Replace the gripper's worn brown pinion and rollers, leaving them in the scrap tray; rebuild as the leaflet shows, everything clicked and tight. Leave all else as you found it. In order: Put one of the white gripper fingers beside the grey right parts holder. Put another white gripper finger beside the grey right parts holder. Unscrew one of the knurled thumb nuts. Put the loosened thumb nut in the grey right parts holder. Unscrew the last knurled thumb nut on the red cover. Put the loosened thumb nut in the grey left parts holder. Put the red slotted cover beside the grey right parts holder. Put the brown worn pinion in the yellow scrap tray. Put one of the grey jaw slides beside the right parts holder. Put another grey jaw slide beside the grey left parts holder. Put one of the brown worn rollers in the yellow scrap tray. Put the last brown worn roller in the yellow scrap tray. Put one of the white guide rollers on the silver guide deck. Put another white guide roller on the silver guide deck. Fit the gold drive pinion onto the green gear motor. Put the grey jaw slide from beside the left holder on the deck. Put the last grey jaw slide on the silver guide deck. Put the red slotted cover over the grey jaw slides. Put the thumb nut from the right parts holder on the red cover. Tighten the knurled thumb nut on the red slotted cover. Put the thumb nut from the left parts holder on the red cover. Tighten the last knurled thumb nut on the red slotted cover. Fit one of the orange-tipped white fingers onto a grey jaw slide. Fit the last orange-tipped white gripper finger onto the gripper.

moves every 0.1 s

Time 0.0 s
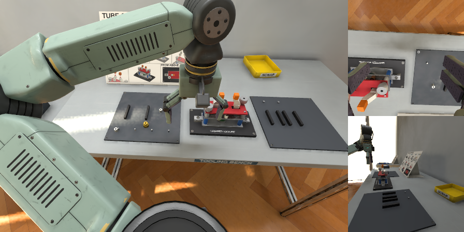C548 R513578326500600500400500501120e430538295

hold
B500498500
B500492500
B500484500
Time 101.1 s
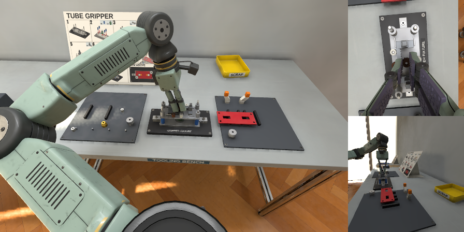C548 R504590351526597496486500401011e424560297

hold
hold
R500496500
R500490500
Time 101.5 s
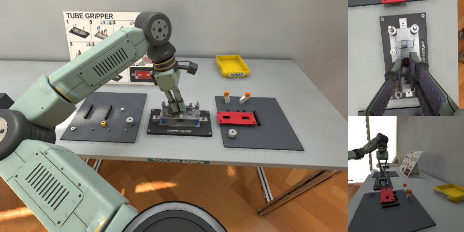C548 R504590351527596496486500401011e424560296

R500483500
R501481502
R508481510502501500500
R517483521504501500500
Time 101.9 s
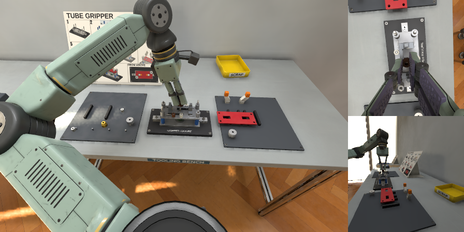C548 R505582353527596497485501401011e426556298

R528491533507502501500
R536500543509503501500
R540506548510503501500
R540508548511502501500
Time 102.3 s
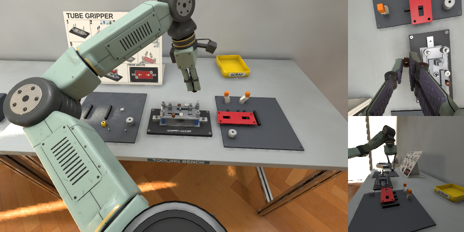C548 R519580369526596506481511402011e438552311

R540508548512502502500
R541507549512502502500
R540507549511502501500
R540508549511503501500
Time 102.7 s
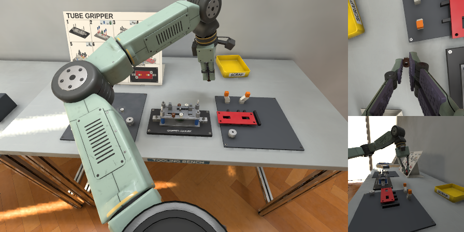C548 R535583389524595519478524406011e453551323

R540508548511503502500
R540507548512502502500
R541507549512502502500
R539507549511502502500
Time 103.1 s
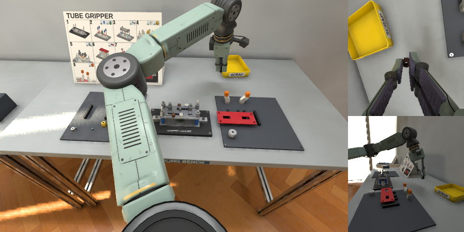C548 R550586407522593530474535410011e473551332

R540508549511502502500
R540508549512502502500
R538507545511502503500
R533507541510502503500
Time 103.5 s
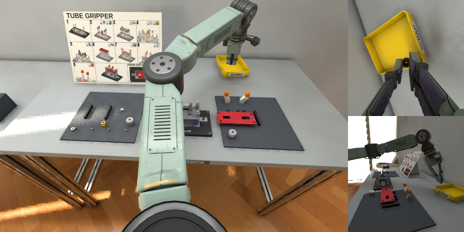C548 R567589427520589542469546417011e497554337

R525507531508501502500
R515508519506501501500
R506505509
R501503504501500500500
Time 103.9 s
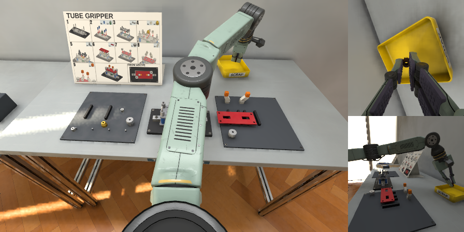C548 R576592438519585549466553422011e511556337

hold
hold
R500507499
R499514499
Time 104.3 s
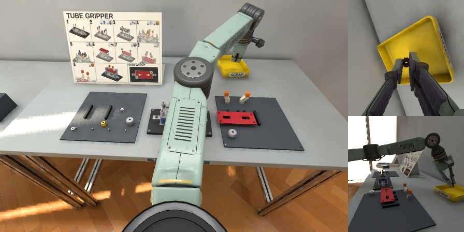C548 R576592438519585549467553422011e511557337

R499521500
R499522500
R500519500
R500515500
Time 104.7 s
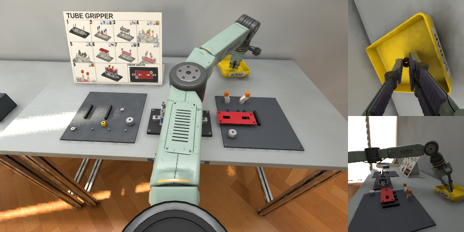C548 R576602438519585549467553422011e508561338

R501507500
hold
R500500500
hold
R500500500500500500513
